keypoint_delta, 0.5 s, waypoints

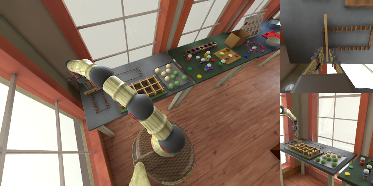R -481 822 540, 0 100 1, 47 1 -88, 23. Base. Camera 1726, 1 87 50, 100 -1 0

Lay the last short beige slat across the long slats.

R501564499500499499500499499
